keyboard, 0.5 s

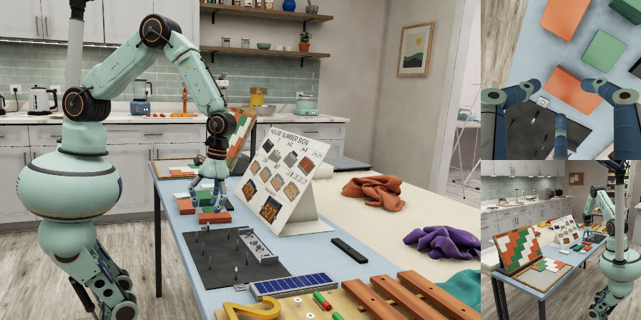R -87 374 1062, -14 99 -4, 96 15 24, 64, tips 0 -40 146, 35 20 146, -34 20 146. Base. Camera 1232, 1 21 98, 100 -3 0

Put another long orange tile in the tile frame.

> a2 f22 w1 e1
